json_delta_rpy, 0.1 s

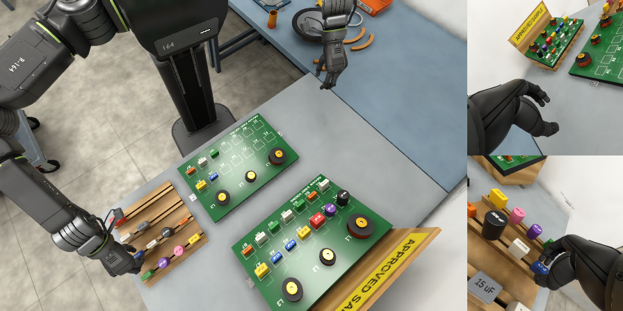R 565 -427 23, -1 0 -100, 99 16 -1, 22, tips 13 21 104, 20 56 105, 6 57 105, -9 34 55, -18 32 50. L 382 326 153, 0 0 -100, -97 25 0, 39, tips 12 -14 105, 20 -65 106, 5 -65 105, -8 -33 56, -18 -32 50. Base. Camera 658 -136 702, -32 15 -94, 48 88 -2

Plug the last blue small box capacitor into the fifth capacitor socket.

{"right": {"grip": 0.18, "thumb": {"thumb_x": 0.1, "thumb_y": 1.5, "thumb_z": 0.0}, "index": {"index_x": 0.0, "index_y": -1.8, "index_z": 0.0}, "middle": {"middle_x": -0.3, "middle_y": -1.6, "middle_z": 0.0}}}
